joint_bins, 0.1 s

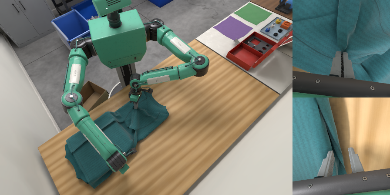R joints 93 14 -110 44 -75 89 -91, 771 -201 883, -14 -9 -99, 87 47 -17, 32. L joints 91 21 -101 125 65 -75 -14, 448 -20 880, 29 -18 -94, 80 -50 34, 2. Torso joints 577. Base. Camera 1004 -48 1900, -51 9 -86, 29 95 -7

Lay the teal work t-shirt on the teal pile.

127 128 128 128 128 127 128 73 128 128 128 128 128 128 128 1 128 128 128 128
